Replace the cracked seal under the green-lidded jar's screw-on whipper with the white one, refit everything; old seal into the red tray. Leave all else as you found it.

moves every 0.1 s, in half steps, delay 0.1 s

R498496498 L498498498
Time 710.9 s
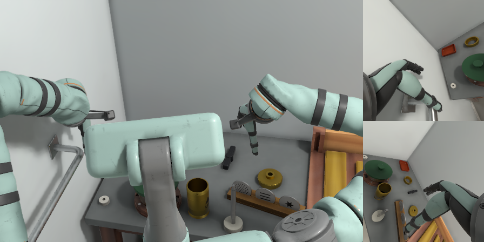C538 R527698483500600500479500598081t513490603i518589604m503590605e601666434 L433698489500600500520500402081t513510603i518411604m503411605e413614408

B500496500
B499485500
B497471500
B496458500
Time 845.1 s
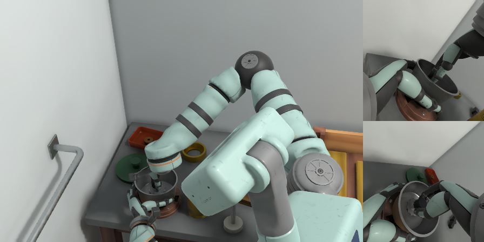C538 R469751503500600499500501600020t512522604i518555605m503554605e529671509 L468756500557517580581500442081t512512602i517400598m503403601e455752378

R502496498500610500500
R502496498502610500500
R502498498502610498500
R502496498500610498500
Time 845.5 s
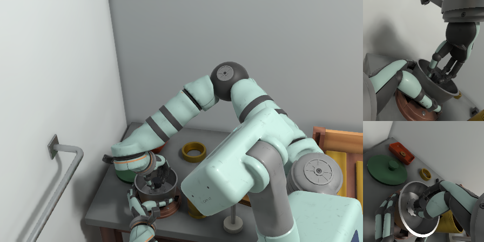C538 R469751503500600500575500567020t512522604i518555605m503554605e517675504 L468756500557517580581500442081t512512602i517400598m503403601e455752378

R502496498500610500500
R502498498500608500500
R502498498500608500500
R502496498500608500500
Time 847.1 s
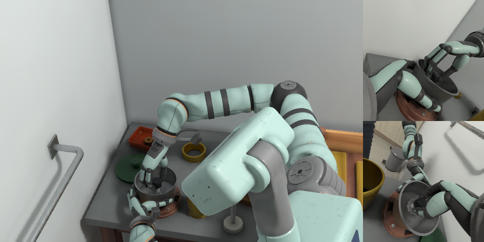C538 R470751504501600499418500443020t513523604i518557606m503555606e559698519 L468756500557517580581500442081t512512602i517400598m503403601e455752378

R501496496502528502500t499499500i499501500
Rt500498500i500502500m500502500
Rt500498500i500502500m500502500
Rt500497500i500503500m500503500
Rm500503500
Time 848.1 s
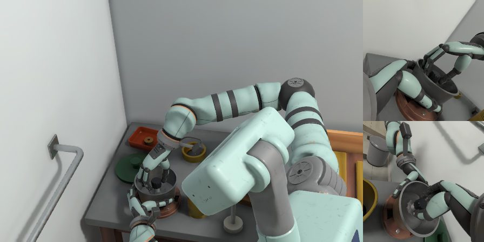C538 R469751503500600500412500453030t512518604i518561606m503561606e561697519 L468756500557517580581500442081t512512602i517400598m503403601e455752378

hold
R500496498502454500500
R500498498502408500500
R500498498500392500500
R500496498500390500500
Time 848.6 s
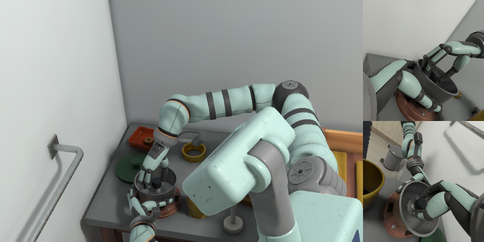C538 R469751503500600501432500427030t512518604i518561606m503561606e556700519 L468756500557517580581500442081t512512602i517400598m503403601e455752378

R501494496500388500500
R501494496500388498500
R501494496502388498500
R501496496502390500500
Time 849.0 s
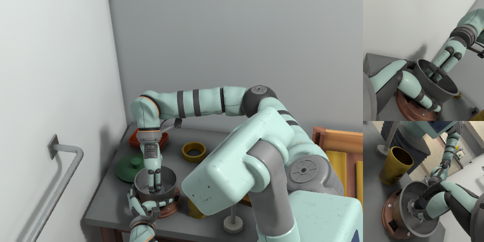C538 R469751503499600499509499400030t512518604i518561606m503561606e536699516 L468756500557517580581500442081t512512602i517400598m503403601e455752378

R500496498502390500500
R502494498504390499500
R502494498504388499500
R502496498502388498500
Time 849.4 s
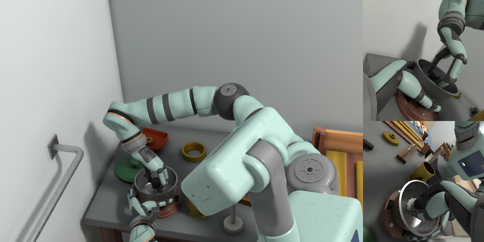C538 R469751503499600499586500449030t512518604i518561606m503561606e517688507 L468756500557517580581500442081t512512602i517400598m503403601e455752378

R502496498502390500500
R502496498502390500500 Lt501496502m499502501
R502494498502388500500
R502496498502390500500
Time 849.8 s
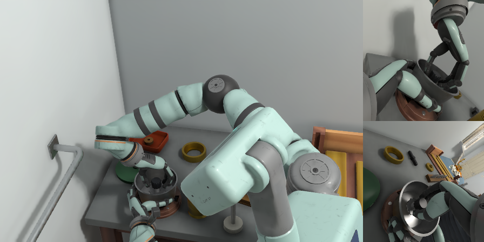C538 R469751503500600499595500530030t512518604i518561606m503561606e514678503 L468756500557517580581500442081t512512602i517400598m503403601e455752378

R500496500502390500500
R500496500500390500500
R502496498500392500500
R503496496500392500500
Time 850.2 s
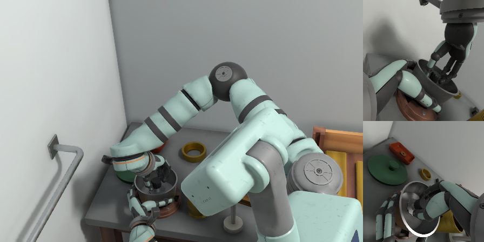C538 R469751503501600500541500591030t512518604i518561606m503561606e522671506 L468756500557517580581500442081t512513602i517400598m503402602e455752378

R502496498500390500500
R502498498500392502500
R500496498500392502500
R500496500500392500500
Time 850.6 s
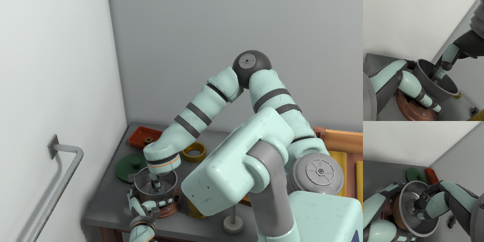C538 R469751503501600500460500592030t512518604i518561606m503561606e539670512 L468756500557517580581500442081t512513602i517400598m502402602e455752378

R502498500498390500500
R502498500498396500500t500503500i500496500m501496500
R502494500498420502500t500505500i500494500m501494500
R500496502498446502500t500505500i500494500m500494500
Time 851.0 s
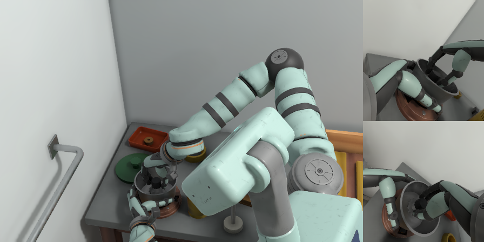C538 R469751503501600501406501535027t512519604i518559606m503559606e555673515 L468756500557517580581500442081t512513602i517400598m502402601e455752378

R500496502498472502500t500505500i500498499m500494499
R500496500t500502499i500496499m500498499
Rt500510498i500492498m500498499
Rt500513496i499490497m500497498
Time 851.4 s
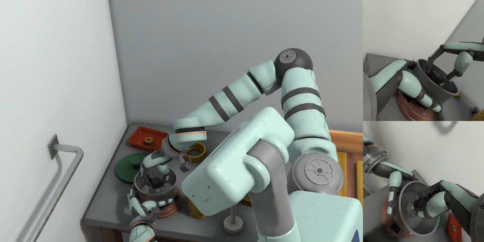C538 R469751503500600500402500517021t513521604i518556605m503555605e557673515 L468756500557517580581500442081t512513602i517400598m503402602e455752378

Ri499491498
Rt500513497i499491498m500496499
Rt500513497
R502496500t500514496i500490497
hold
Rt500515496i499489497
Rt500517495i499488496m501495498
Rt500518495i499487496
R502498498500524498500
R502498498500570498500
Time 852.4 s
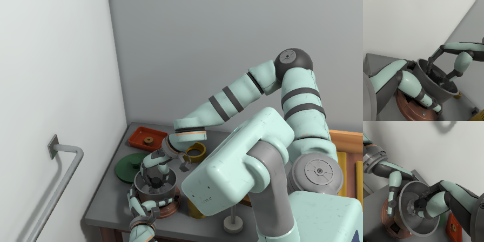C538 R469751503500600500402500520020t513523604i518555606m504554605e556673515 L468756500557517580581500442081t512512603i517400598m503402601e455752378

R500498498502600500500 Lt500495501m501502500
R500496500502610502500e417488487
R500496500502612500500
R502498500502612498500t503518494i499488496
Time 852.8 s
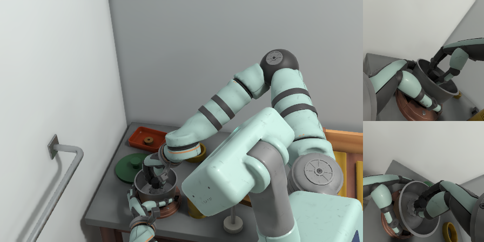C538 R469751503500600499441500581020t511522605i518555605m504555605e541671512 L468756500557517580581500442081t512511602i517400598m503402601e455751378

R502498498500610498500
R502498498500610500500
R502496498502610500500
R502496498502610498500
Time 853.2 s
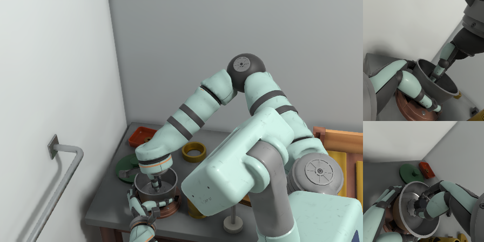C538 R469751504500600499510501599020t510522604i518554605m504554605e527671508 L468756500557517580581500442081t512512602i517400598m503402601e455752378

R502496498500610498500t505519494i499490497
R502496498500610500500
R502496498500608500500
R502496498500608500500
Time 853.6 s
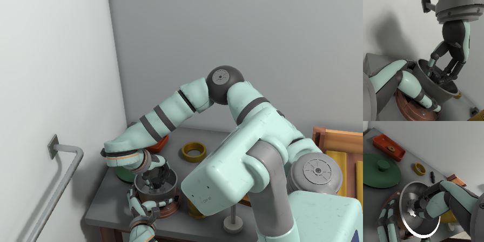C538 R469751504500600500587500550020t510522604i518555605m504555605e514678503 L468756500557517580581500442081t512512602i517400598m503402601e455752378

R500496498500610500500t506519494i499489496
R502496498500610500500
R502498498500608500500
R502496498502608500500
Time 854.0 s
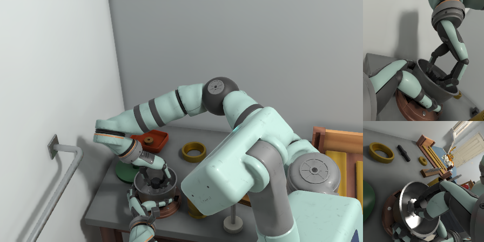C538 R469751503500600499598500478020t512523604i518555605m504555605e514685505 L468756500557517580581500442081t512512602i517400598m503402601e455752378

R502496498502610500500
R502498498500610502500
R502498498500610502500
R502498498500610502500e582548533
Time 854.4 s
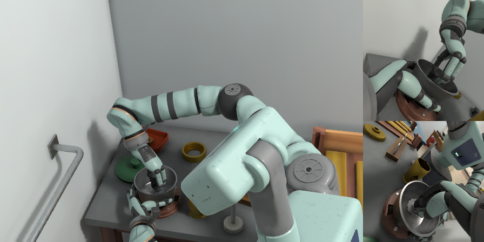C538 R469751503500600500550500413020t512523604i518556605m504555605e525695512 L468756500557517580581500442081t512511602i517400598m503402601e455752378

R502498498502610502500
R502496498502610500500
R500496498500610502500t505517495i499487496
R500498498502610502500
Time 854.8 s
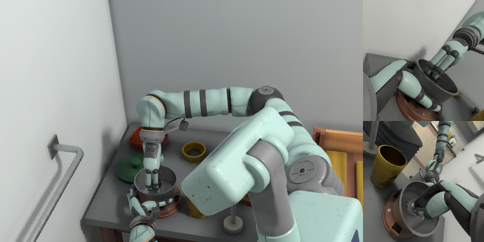C538 R469751504501600500459501409020t513523604i518556605m504555605e550702519 L468756500557517580581500442081t512511602i517400598m503402601e455752378

R502496498502596502500t502509498i499493498m500497499
R500496498499570504500t499500500i500499500m500500501
R500496498499540504500t499499500i500501500m500501500 Lt502496502m499503501
R501496496502516502500t499499500i500501500m500502500
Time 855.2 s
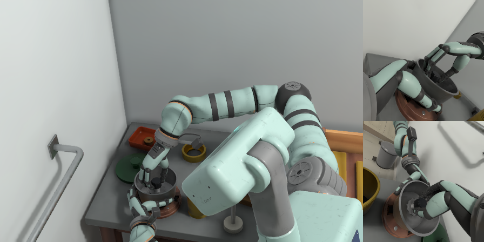C538 R469751504500600499413500450022t513522604i518557606m504556606e561699519 L468756500557517580581500442081t512511602i517400598m503402601e455752378

Rt499498500i500502500m500502500
Rt500498500i500503500m500503500
Rt500497500i500503500m500503500
Rm500503500
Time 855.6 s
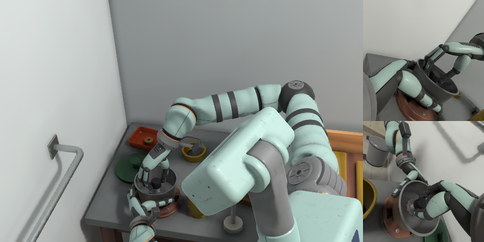C538 R469751504500600500411500454029t512518604i519561606m504560606e562699519 L468756500557517580581500442081t513512602i517400598m503403601e455752378

hold
Ri499500500
Rm500500499
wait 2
R502498498502454500500 Lt500495502m501502501
R502498498502408498500
R501498496500390500500
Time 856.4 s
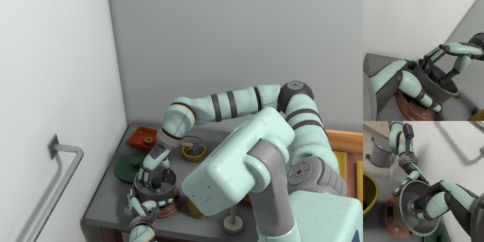C538 R470751504500600501419500442030t512518604i518561606m504561605e560700519 L468756500557517580581500442081t512512602i517400598m503402601e455752378

R499496496500388500500
R501496496500388500500
R503496496500390498500
R503496496502390498500
